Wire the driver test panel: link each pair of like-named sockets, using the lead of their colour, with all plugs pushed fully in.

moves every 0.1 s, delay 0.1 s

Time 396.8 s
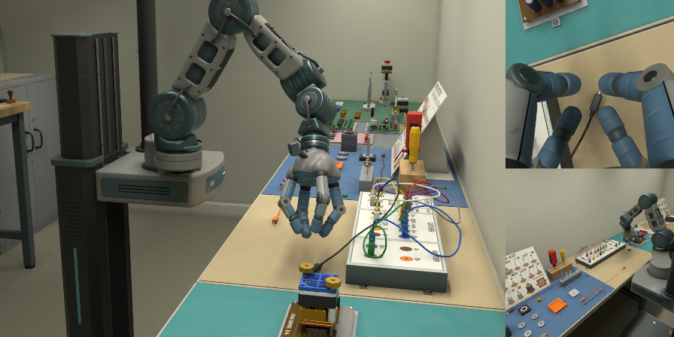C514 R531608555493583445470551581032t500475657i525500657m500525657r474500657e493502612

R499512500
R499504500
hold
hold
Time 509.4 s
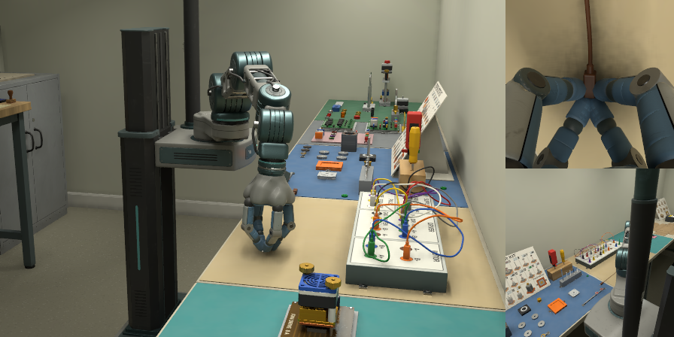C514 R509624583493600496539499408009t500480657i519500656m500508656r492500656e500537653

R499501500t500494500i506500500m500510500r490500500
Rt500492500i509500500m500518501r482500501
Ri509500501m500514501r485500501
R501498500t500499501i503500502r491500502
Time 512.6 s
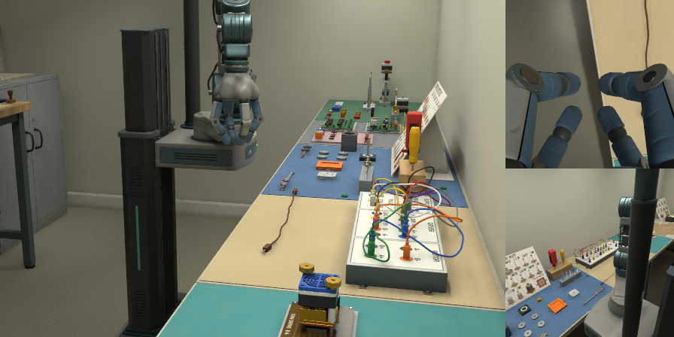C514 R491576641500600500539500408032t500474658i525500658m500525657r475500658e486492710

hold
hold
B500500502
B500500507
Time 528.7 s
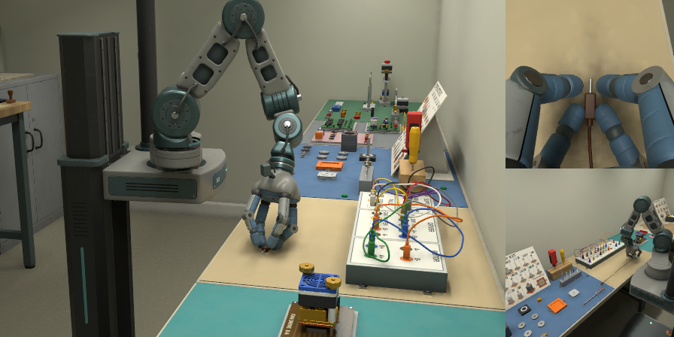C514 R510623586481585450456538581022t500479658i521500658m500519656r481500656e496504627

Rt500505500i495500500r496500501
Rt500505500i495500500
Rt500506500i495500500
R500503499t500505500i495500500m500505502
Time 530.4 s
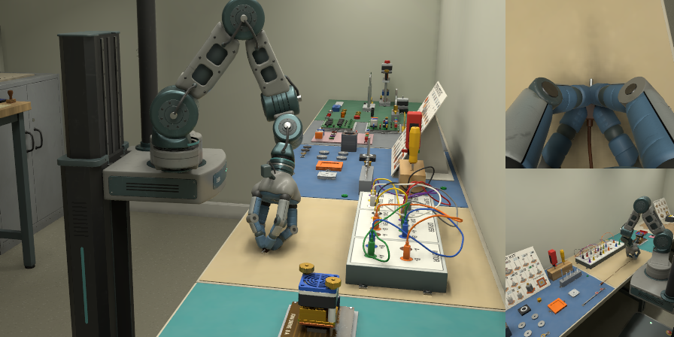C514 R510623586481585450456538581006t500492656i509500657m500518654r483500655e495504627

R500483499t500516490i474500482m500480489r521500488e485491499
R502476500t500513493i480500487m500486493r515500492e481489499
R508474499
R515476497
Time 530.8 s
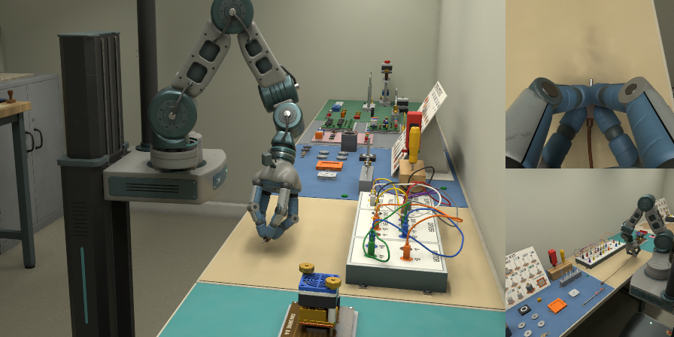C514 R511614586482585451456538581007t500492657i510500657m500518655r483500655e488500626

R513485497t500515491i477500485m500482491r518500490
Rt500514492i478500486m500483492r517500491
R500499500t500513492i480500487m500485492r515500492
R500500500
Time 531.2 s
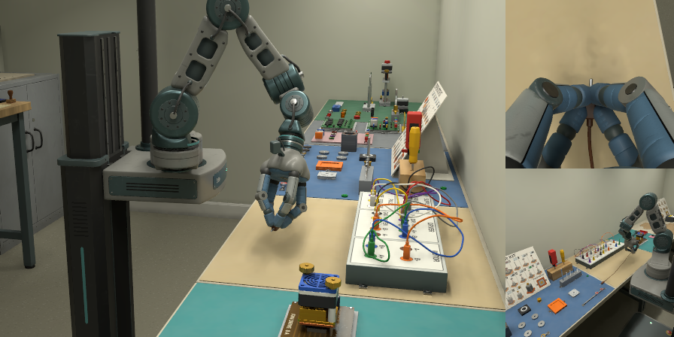C514 R515611585481585451456538582007t500492657i510500657m500518655r483500655e487499626

R501499500
R505494498500502498500
R510488496500504495500
R512486495501507491500
R512486495502509487500
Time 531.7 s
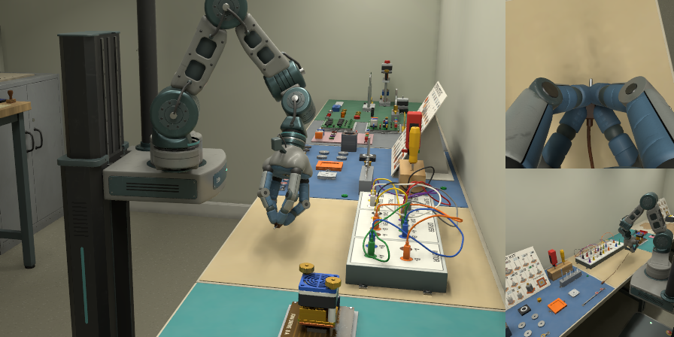C514 R518607584484586451461540583007t500492657i510500657m500518655r483500655e484498625

R512486495502510486500
R512486495503511486500
R513488496504511486500
R514488496504511486500
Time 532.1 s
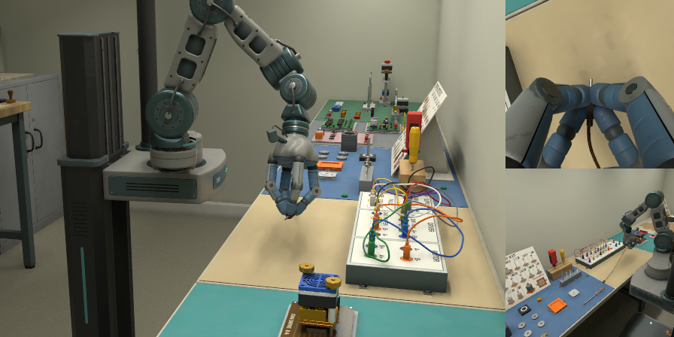C514 R523601582494590457484542589007t500492657i510500657m500518655r483500655e476495623

R515489497504511486500
R516491498504512487500
R516492499504511487500
R517493499505511487500
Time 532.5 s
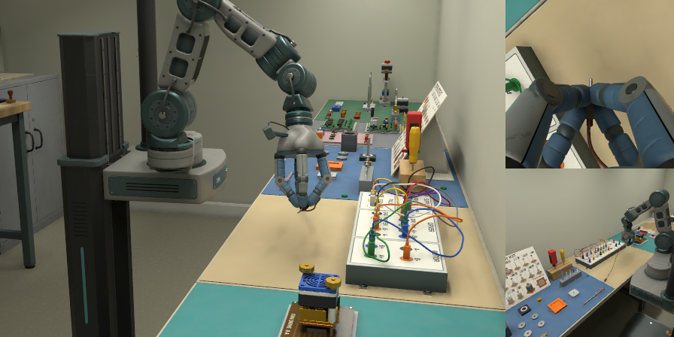C514 R530597581506592462507537592007t500492657i510500657m500518655r483500655e472494622

R517494500506511487500
R518496501506511487500
R519497501506512487500
R519497501507512488500
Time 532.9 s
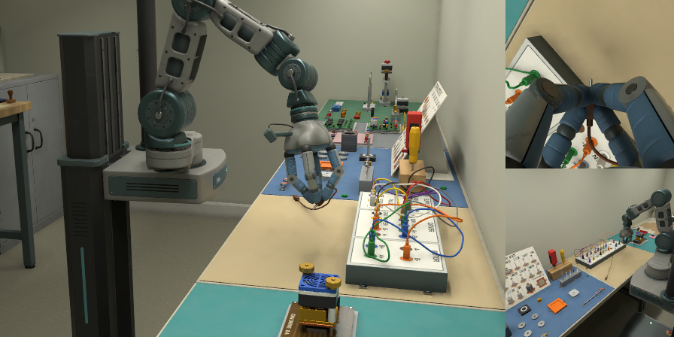C514 R538595581518593468529526592007t500492657i510500657m500518655r483500655e470494620

R519497502508511488500t500514492i478500486m500484491r517500491
R519498502508511488500t500513493i479500487m500485492r515500492
R519499502508511488500
R520499502508511489500
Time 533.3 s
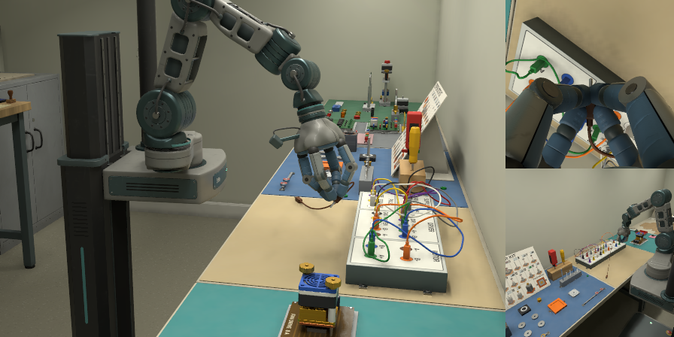C514 R547594582529592474548509587007t500492657i510500657m500518655r483500655e471495619

R520499502508511489500t500514492i478500486m500484491r517500491
R520501503509511489500t500513492i479500487m500485492r515500492
R519504503510511489500
R519505502510511489500t500514492i478500486m500484491r517500491e506507493
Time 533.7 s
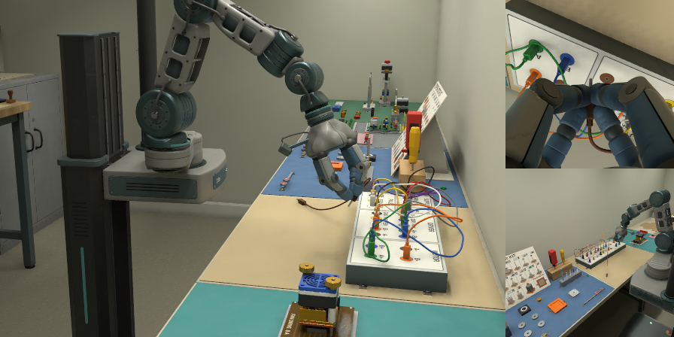C514 R556594583540589480562490578007t500492657i510500657m500518655r483500655e474496617

R518509502510510489500t500516490i475500483m500481489r520500488e507508492
R515514502510510490500t500517489i473500481m500479487r522500487e509508492
R512519502509510491500t500518488i472500480m500477486r523500486
R509522502508508492500
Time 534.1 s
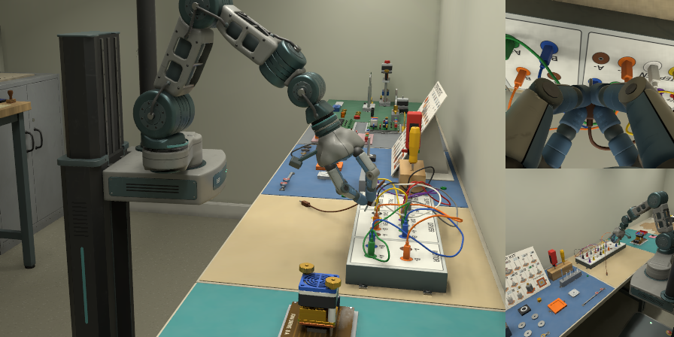C514 R563599584550585486571469564006t500493656i510500657m500518655r483500655e478499613

R505522501506505495500
R503521500
R502513500500500499500t500513492i478500486m500484491r517500491
Rt500512493i480500487m500486492r515500492
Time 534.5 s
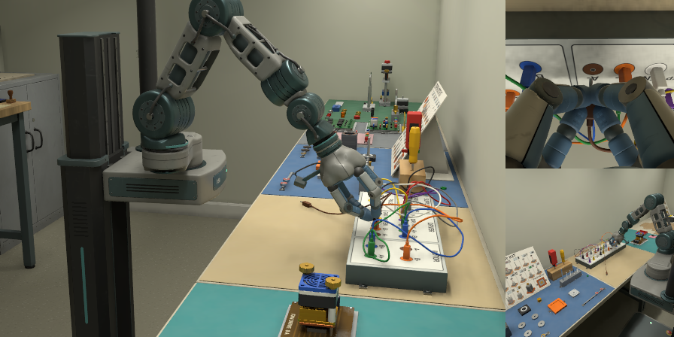C514 R566608585555583488572460557006t500493656i510500657m500518655r483500655e483503610

hold
hold
R497505501499499493500
R494509502497499486500
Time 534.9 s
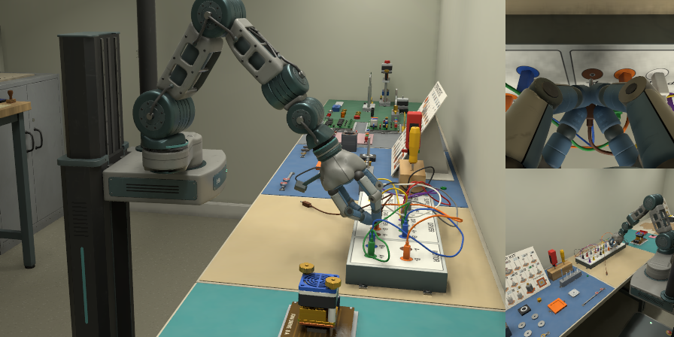C514 R566608585556582488571459557007t500493656i510500657m500518655r483500655e483503610

R495508502497500485500t500513492i478500486m500484492r517500491
R500505501498500488500t500515491i475500484m500481490r519500489
R503504500499500493500t500513493i479500487m500485492r515500492
R503503499
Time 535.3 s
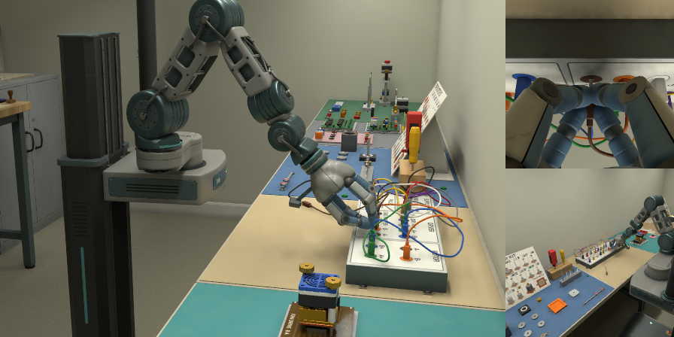C514 R565611585571569485562449559006t500493656i510500657m500518655r483500655e483506608

R502502500500500502500
R501502500501500505500t500514491i477500484m500483490r518500489
R500500500502500510500t500513492i479500487m500485492r515500491
R498499501503500515500
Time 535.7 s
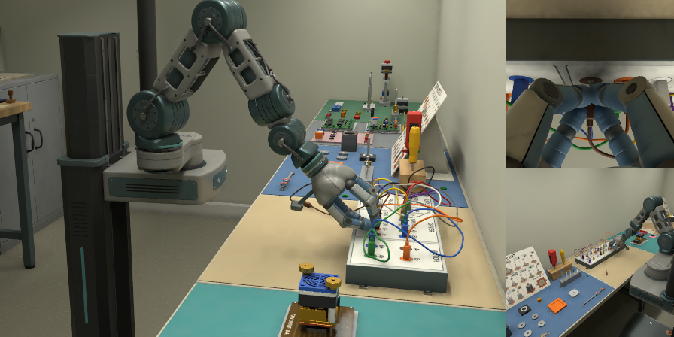C514 R566612585568572486564451559006t500493656i510500657m500518655r483500655e484505609

R498499501503500517500t500510494i483500490m500489494r512500494
R498499501503500516500t500511493i481500488m500487493r514500493
R499499500502500510500t500513492i478500486m500484491r517500491
R500500500501500504500t500515490i475500483m500481489r519500489
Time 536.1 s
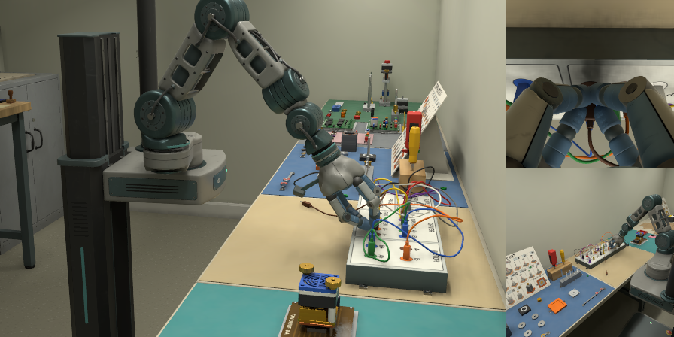C514 R565611586550586490574464557007t500492656i510500657m500519655r483500655e486503610

Rt500517489i473500481m500478487r522500487
Rt500518489i471500480m500477486r523500486
Rt500517489i472500480
Rt500511493i481500487m500485492r514500492
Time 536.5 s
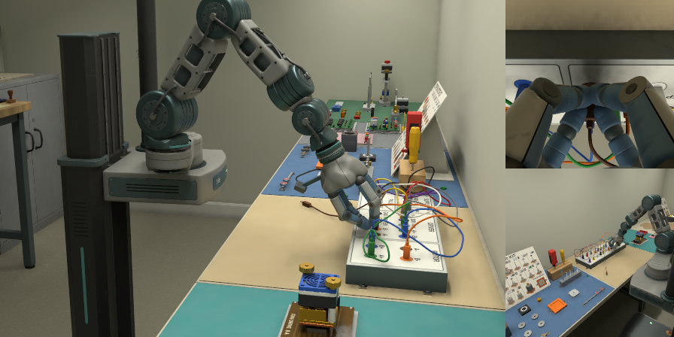C514 R565611586549587490574465557006t500493656i510500657m500518655r484500655e486503610

Rt500505497i490500494m500494498r506500498
R500501500501500502500t500499500i498500498m500502501r498500501
R501501500502500509500
R502501500503500515500i497500498
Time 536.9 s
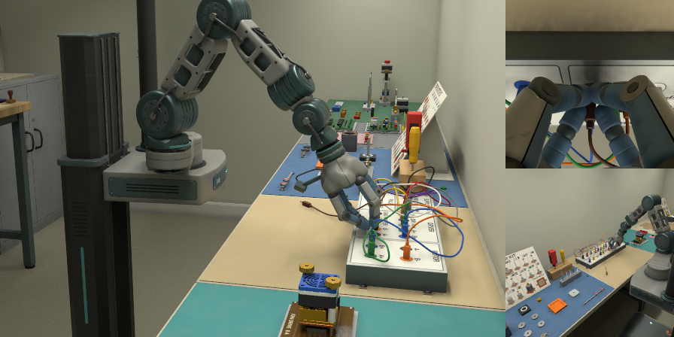C514 R564612586544589491576468556011t500491657i512500657m500521656r481500656e487504610

R503501500503500519500i497500498
R503501499504500520500t500507496i488500493m500490496r509500496
R503502499504500520500t500518489i472500481m500475486r524500486
R503503499504500518500t500526481i460500467m500463474r536500473
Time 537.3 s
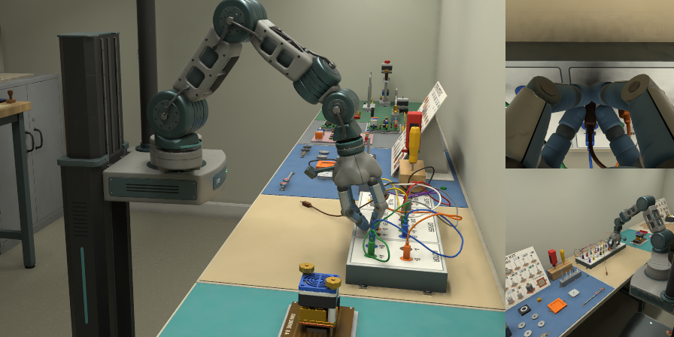C514 R565612586518598497582487555008t500492656i511500656m500519655r483500655e498507609

R502503500502500511500t500525482
Rr534500475
hold
hold
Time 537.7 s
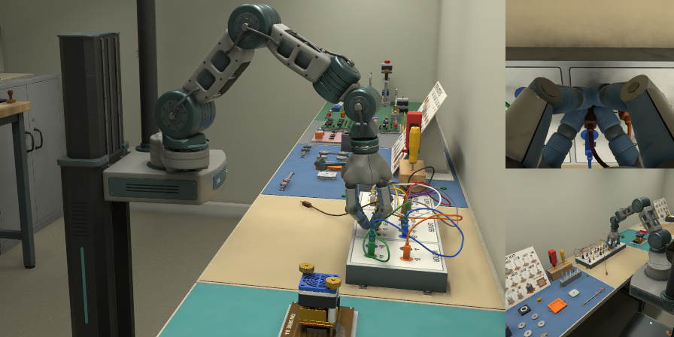C514 R565612586509600499583493555005t500494654i510500656m500518655r484500654e503509609

hold
Rt500524483i461500468
hold
R499502500500500502500t500523484i462500469m500467476r532500476
R500502500501500504500t500513491i474500481m500476485r523500486
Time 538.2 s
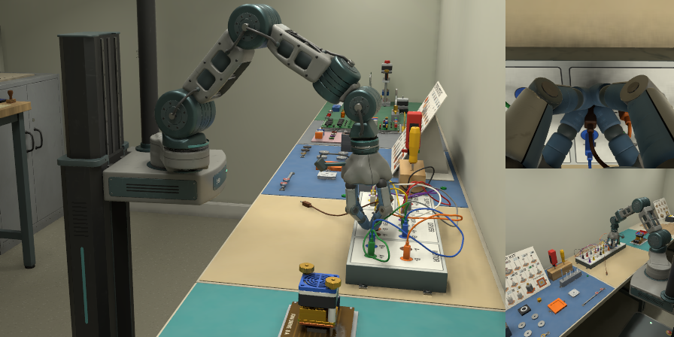C514 R565612586509600499583494555005t500494655i510500656m500518655r484500654e503509609

R500501500501500506500t500495499i497500495m500493497r505500497
Rt500483503i512500501m500505503r493500503
R500501500t500483503i513500501m500506503r492500503
R500500500t500487503i511500502m500506503r492500503
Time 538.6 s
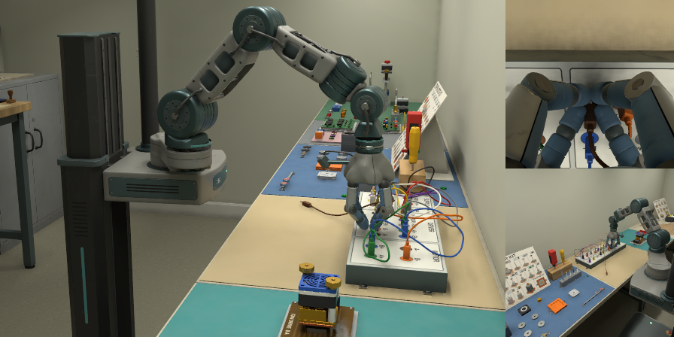C514 R565612586504600500583497555021t500481657i517500656m500521657r480500656e505510609

Rm500505502r494500503
R501499500r498500501
R501497500m500504501r501500500
R503492500500500501500
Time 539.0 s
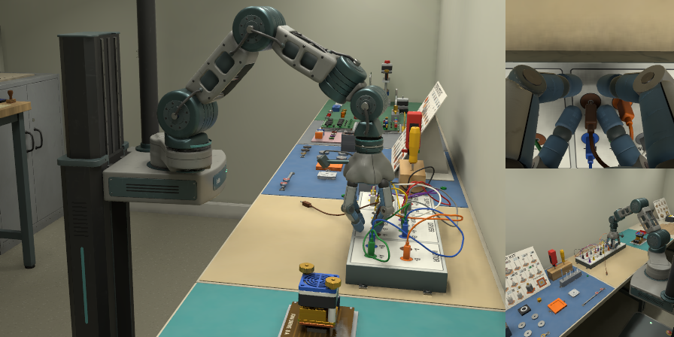C514 R565611585503600500583497555029t500476658i523500657m500524658r475500658e505510609

R505488500500500502500
R509489498500500503500
R512492497
R509497498
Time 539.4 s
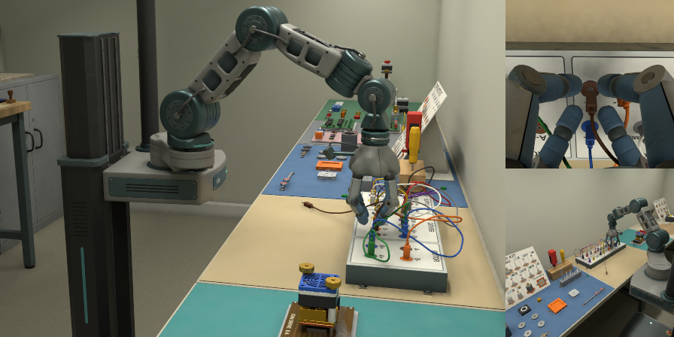C514 R568607585500600500583500555031t500476658i523500657m500526658r476500658e508510610

R503499499500501501500m500500499
hold
R500500500500500500500t500505500i495500500m500494499r506500499
Rm500495500r506500500
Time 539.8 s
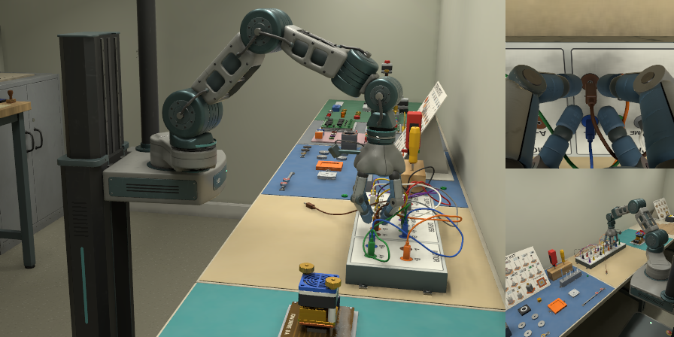C514 R569607585499600500584500555029t500477658i523500657m500525657r477500658e509511610

R500500500t500505500
R500501500t500505500i495500500m500495500r505500500
Rt500505500i495500500m500495500r505500500
Rt500505500i495500500m500495500r506500500
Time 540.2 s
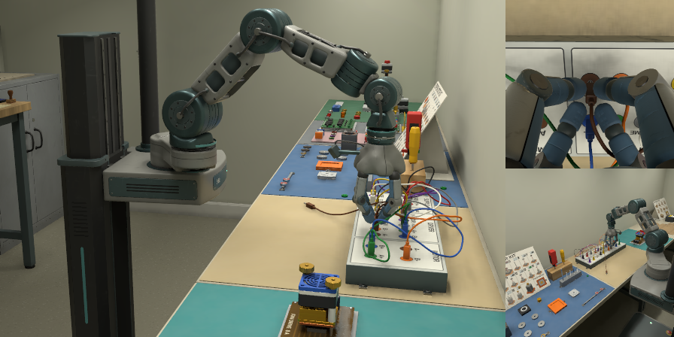C514 R569607585500600500584500555016t500484658i517500657m500519658r483500658e509511610

Rt500505500i495500500m500495500r503500500
Rt500501499i498500499m500498499r502500499
Rt500512493i482500490m500481490r519500489
Rt500513493i481500490r520500489
Rt500508497i488500494m500488494r513500494
